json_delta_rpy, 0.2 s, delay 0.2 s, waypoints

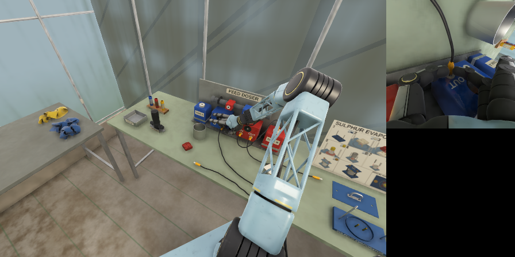R 774 -387 916, 62 26 -74, 55 53 64, 6, tips 0 -15 160, 30 113 167, 0 14 163, -30 113 166. Base. Head -23 41. Camera 18 169 1705, 70 -30 -65, -39 -92 0

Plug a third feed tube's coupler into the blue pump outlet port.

{"arm": {"position": {"x": -0.2, "y": 2.7, "z": -0.8}, "rotation": {"roll": 1.3, "pitch": 0.7, "yaw": -0.2}, "grip": 0.00, "thumb": {"thumb_x": 0.0, "thumb_y": 16.0, "thumb_z": -10.0}, "index": {"index_x": 0.0, "index_y": 2.7, "index_z": -2.4}, "middle": {"middle_x": 0.0, "middle_y": -25.0, "middle_z": -17.0}, "ring": {"ring_x": 0.0, "ring_y": -4.6, "ring_z": 3.9}}, "base": {"forward": 0.2, "left": 0.0, "turn_left": -0.1}, "head": {"pan": 0.4, "tilt": 0.1}}
